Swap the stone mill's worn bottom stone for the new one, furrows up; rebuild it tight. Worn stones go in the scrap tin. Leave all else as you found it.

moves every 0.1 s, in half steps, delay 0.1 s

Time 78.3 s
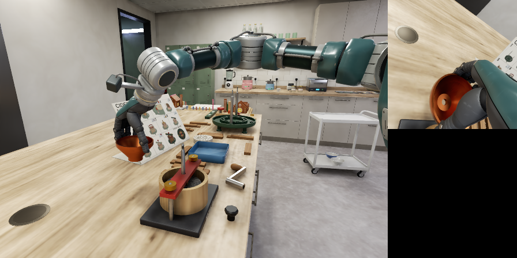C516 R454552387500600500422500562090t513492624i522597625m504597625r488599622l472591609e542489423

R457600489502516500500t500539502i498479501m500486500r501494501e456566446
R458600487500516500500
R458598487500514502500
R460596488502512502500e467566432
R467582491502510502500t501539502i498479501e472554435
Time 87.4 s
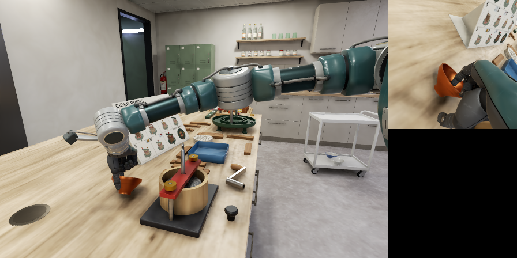C516 R441583399500600500483500599036t515512624i515582625m506544574r490540566l479539559e525513392

R500504478
R500506480
R500508480
R500508480e495522473
R500510480e499524473
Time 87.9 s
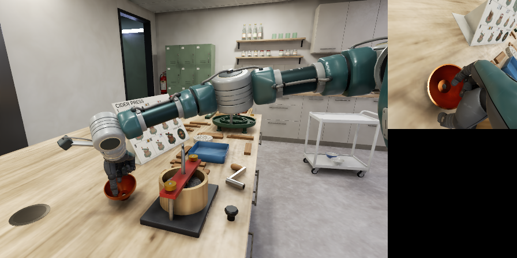C516 R440585394500600500483500599036t515512624i515582625m506544574r490540566l479539559e524515388

R502512480e499522473
R502508482e495514473
R503496486e495506483
R502480490
R503464495
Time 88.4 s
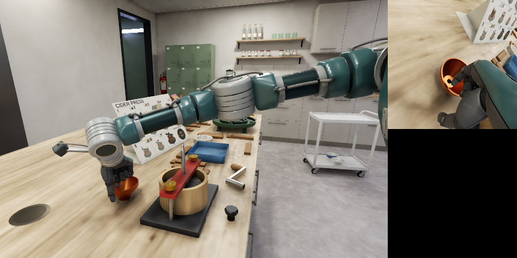C516 R440586390500600500483500599036t515512624i515582625m506544574r490540566l479539559e524519384

R502456498
R504458499
R505464497
R505478497
R502490498
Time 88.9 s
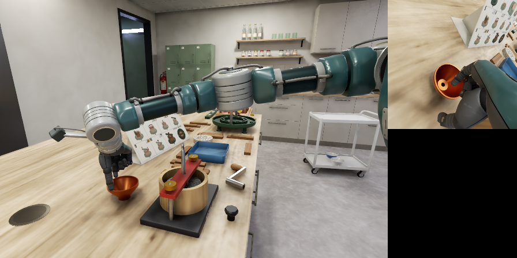C516 R440577390500600500483500599036t515512624i515582625m506544574r490540566l479539559e524514387

hold
hold
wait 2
R504498499
R506498499
hold
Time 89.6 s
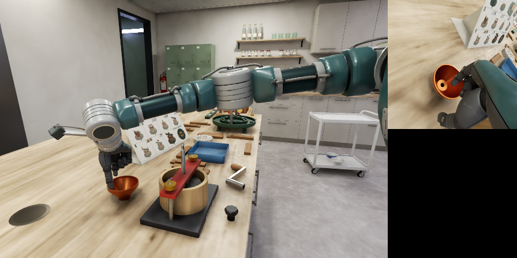C516 R440577390500600500483500599036t515512624i515582625m506544574r490540566l479539559e524514388

hold
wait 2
Rt500497500i500504501m500500504
Rt500490501i503512501m499504522
Rt500482500i505515501m499528544
Rt500480498i506518498m500552544
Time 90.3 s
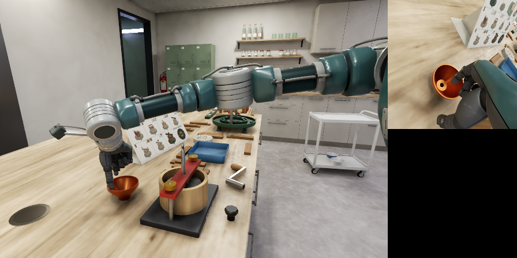C516 R440576390500600500483500599047t515506625i517590626m506544588r490540566l479539559e524513388

Rt500486498i506512498m501552528
Ri504507498m502537508
Rm501518500
Rt500499500
hold
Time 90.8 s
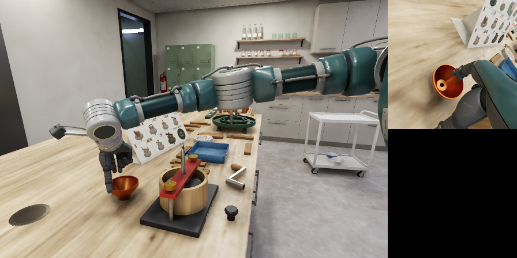C516 R440577390500600500483500599096t515488623i524602625m507605625r490540566l479539559e524513388

R504498499t500502501i500499500m500497500
R519490506500506500500t500508501i500494500m500491500
R538480514502514500500t500513501i500491499m500487500
R562468527502524500500t500511501m500488500
R580460537500536500500t500512500i500492499m500488500e522480572
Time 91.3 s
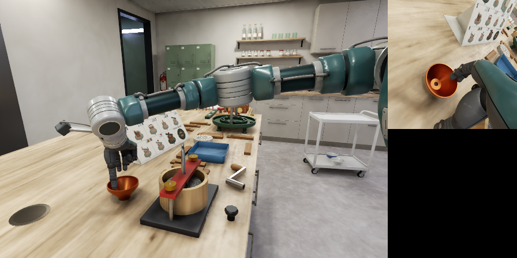C516 R444574392500600501490499599081t515498624i523593626m506595625r490540566l479539559e525513393

R593456545500546500500t500512500i500489500m500488500e530480575
R597458546500554498500t500512500i500487500m500488500e533474568
R601466545500558498500t500512500i500489500m500489500e534462564
R603476545500558498500i500497500m500496500r500500499e536454562
R607484548500558498500t500499500i500499500m500499500r501500500
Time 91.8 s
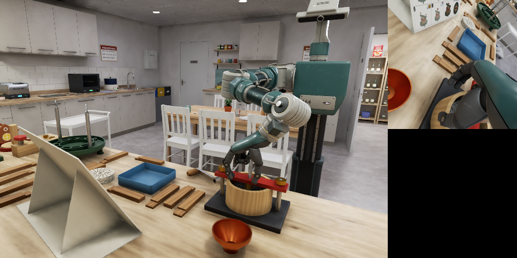C513 R530570410499600499413500550048t515515625i523578625m506578625r490540566l479539559e534512476

R471492614502556500500t500501500i500498500m500499500
R473498612502550498500t500510499i500494500m500494499r500500499l500500499
R475500602502542498500t500502500i500498500m500498500r499500500l500499500
R484500580502532500500t500508499i500496500m500496500r499500499
R492500554502520500500t500496500i500502500m500502500r500500501l500500501
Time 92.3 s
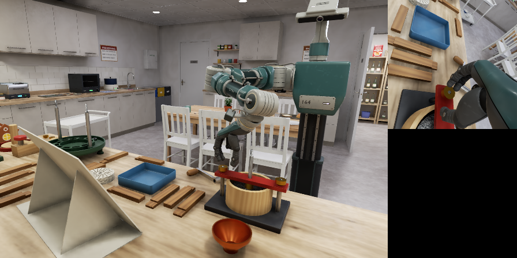C513 R523569436500600499442501581039t515521624i523574625m506574625r490540566l479539559e520507493

R498500526m500502500
Re514420486
R502500500502500500500e522406476
hold
hold
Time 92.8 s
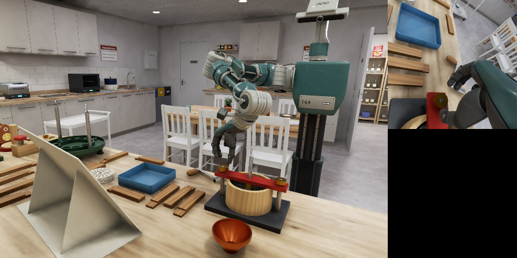C513 R522569441500600500446500584043t515518624i523576625m506576625r490540567l478539560e520494494

hold
hold
hold
hold
hold
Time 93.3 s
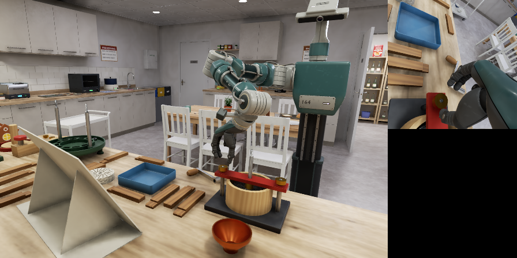C513 R522569441500600500446500584043t515518624i523576625m506576625r490540567l478539560e520494495

R504498500
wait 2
R502512500
R502524498
R502532498
R502530498
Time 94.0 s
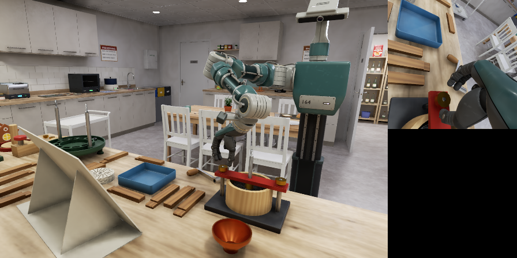C513 R522572440500600500446500584043t515518624i523576625m506576625r490540567l478539560e520496494

R502528502
R502522502
hold
R504502500
hold
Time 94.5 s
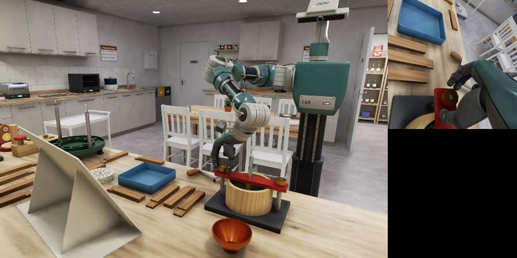C513 R521578440500600500446500584043t515518624i523576625m506576625r490540567l478539560e520499493

hold
Rt500503500i500498500m500498500
Rt500508500i500492500m500492500
Rt500511500i500489500m500489500
Rt500511498i500495499m500496499r500500499l500500499
Rt502524492i499489497m499490496r500500497l501500497
Rt504537483i498483494m499483492
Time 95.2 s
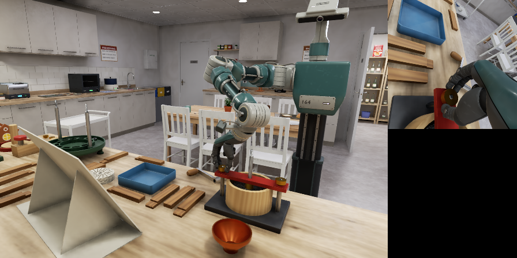C513 R521578440500600500446500584026t515528624i524568625m506569625r490540566l478539559e520499493

Rt505538481i497480493m499480491r500500497
Rt505539481i497477492m499478491r500500497l501500497
Ri497476492r500500497
Rr500500497
Rt505536482i497481493m502481492r500500497l500500498
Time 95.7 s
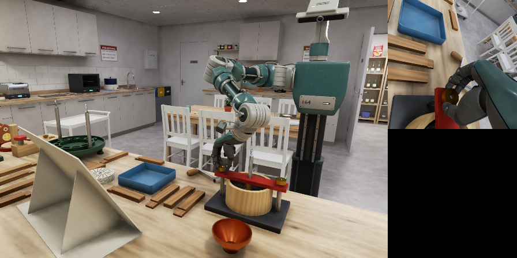C513 R521578440500600500446500584021t515531623i524565625m504567624r490540561l479539555e520499493

R504498502500494500500t504532486i497485495m502484494l500500498
R504498504500456500500t503524491i497489496m502488495r500501497l500500498e494482514
R502498502500414498500t501516495i497492498m501492497r500501497l500501498
R502500502500388498500t500515495i498493498
R502500502498384498500t500517495i498492498m500491497r499501499e474470560
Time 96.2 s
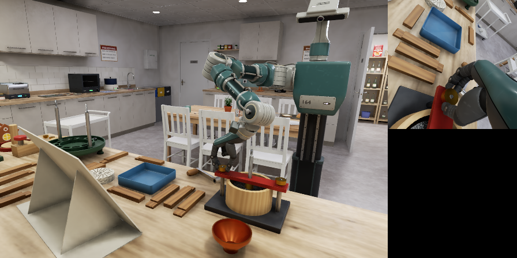C513 R522578440500600500412500548023t516529624i524566625m506568625r491541557l479540552e518495498

R502502502498384498500t500520493i498490497m500490496l500501499e468488574
R502502500500384498500t501527490i498487496m500487495r499502499
R504502500500384498500t502530488i498486496m500485495e461520606
R504502500498384498500t503534485i498484495m500484494l500501500
R504502500498386498500t503534485e473530616
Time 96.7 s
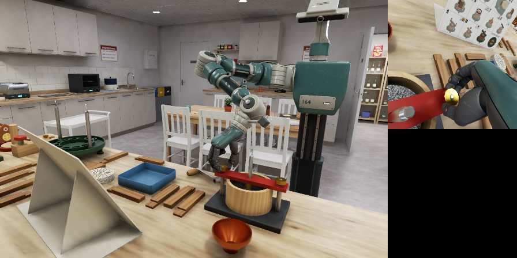C513 R522578441500600501408500460022t516529624i524565625m505567624r490542556l478541551e511494515

R504502498498388498500t502532486i497486495m501485494r500501500e483530604
R504502498498400498500t502530488i497487496m501486495
R504502498498412496500t502527489i497489496m501488495
R504502498500420496500t502525491i498490497m501489496
R506502498500430496500t502524491i498491497e502484512
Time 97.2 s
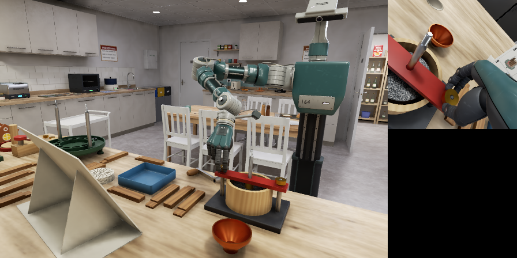C513 R521578441499600500473500404022t515529624i524565624m506567624r490543556l478542551e507498538

R506502498498438496500t502523492m500490497
R506502496498442498500e500506498
R506500496498444498500i498492498e496532504
R504500496500440498500t501525491m500490496
R504500496500434496500t501526490
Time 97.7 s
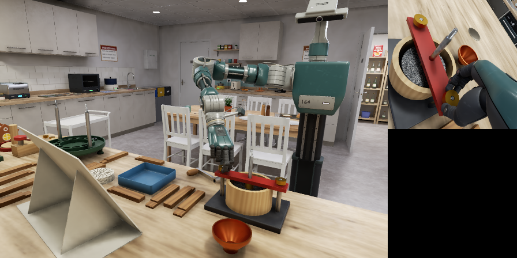C513 R521578441499600500526500403022t516528624i523563624m506566625r490543556l478542551e507498540

R504498494498428496500
R504498494498418496500t500527490i499492497
R506498494498402496500t499527490m500490496
R506496494498388496500t498527490i499491497e509522408
R506496492498382496500
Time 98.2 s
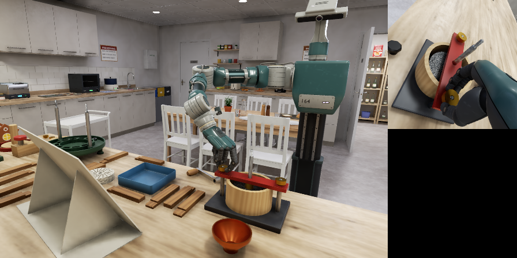C513 R521578441499600500584501445021t518529624i523564624m506566624r490543556l478542551e507507531

R506496492500382496500t498528489i499490497m500489496
R506496492500382496500t497528489e535512384
R506496492500382498500e541504392
R508496492500384498500t496526490m500489496e543500404
R508496494500384498500e540494418
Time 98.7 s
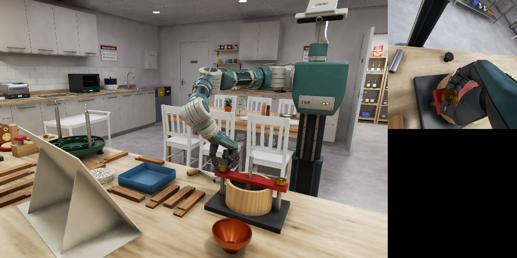C513 R520578441499600500590501543021t518530623i524565625m506567625r490543556l478542551e513509506

R508496494500382498500t495524491i498490497
R510496496502406498500t495523491
R510496496502450498500t495522492
hold
hold
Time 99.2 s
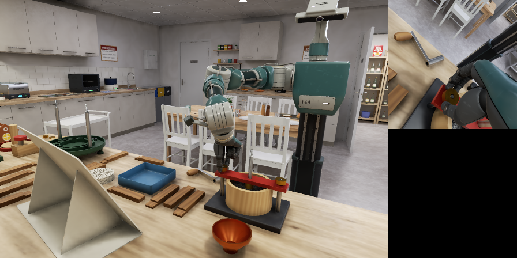C513 R520578441500600500538500592021t516531623i523566625m506568625r490543556l478542551e520508493

hold
Rt498511497i499495499m500493498
R512496498500502500500t501500500i500501500m500499500
R512496498500504500500t500499500m500501500
R510496498500514500500t499499500i500502500m500502500
R510498498500554500500t499499500i500501500m500502500e494504508
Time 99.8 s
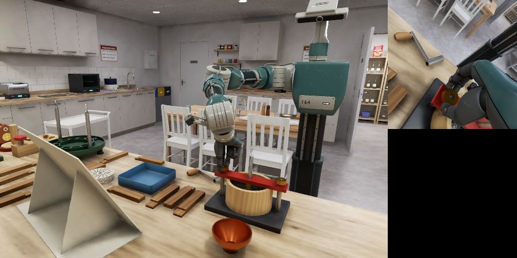C513 R521578441500600500539500592026t517528624i524568625m507570626r490543556l478542551e520508493

R508498500500598500500t499498500i499502500m500502500e480512532
R504500500500622500500t499492500i499505500m500504500r500498503l501498502e468516556
R502500504500628500500t499492500i500506500m500503500r500499503l500499503
R504496504500628500500i500504500r500498507l501498506e459502598
R508494502500628500500i501500500l500500504
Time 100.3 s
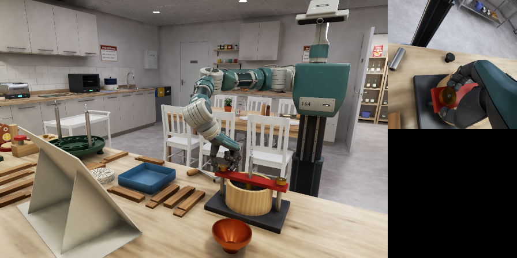C513 R521578440499600500596501528039t515521624i523575625m507574626r490542559l478541553e514510504

R508498500500628500500i500499500r500500504l500500502e469488610
R508502502500626500500t500500501r500500502l500500502e477492612
R506498500500616498500r500500502e485484598
R506498500500604500500
R506500500500590500500l501500501
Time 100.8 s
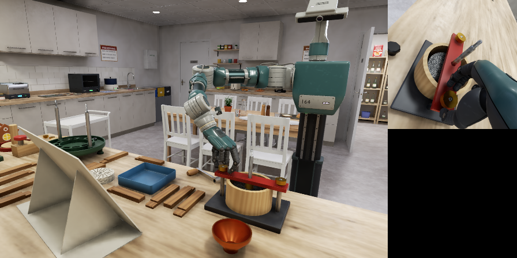C513 R521578441500600500572500430040t515519625i524574625m507574626r490541565l478540558e507507531

R506500500500576500500r500499501e502462532
R504500500500566500500
R502498500500562502500l500499501
R504498502500560502500e500494514
R504500502500560502500e498520512
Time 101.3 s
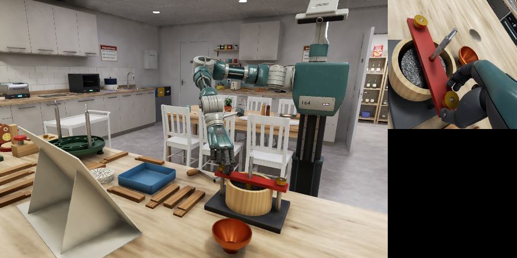C513 R521578440500600500518500402040t515519625i524574625m507574626r490540566l479539559e507498539

R502502502502564500500e496538514
R500500500500566502500
R500498498500570502500
R502496498500580502500
R502496498500594502500
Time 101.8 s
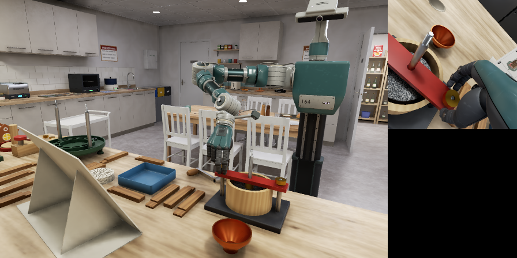C513 R521578441501600500455501411040t515519625i524574625m507574626r490540566l478539559e507504538

R500498500500606504500
R502500500502618504500e511508400
R502498500502624502500
R502496498502626502500e527510386
R502498502502626502500
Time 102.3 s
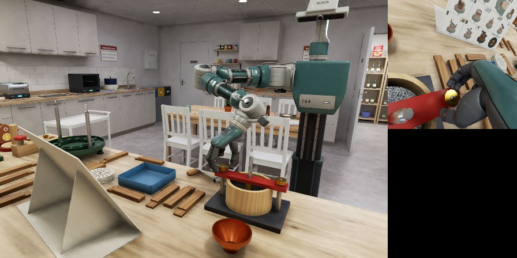C513 R521578440501600499402500480040t515519625i524574625m507574626r490540566l478539559e509506520

R502498502502626502500e535510406
R504500504504628502500
R504498502504628502500
R504498502502596500500
R502498502500548500500
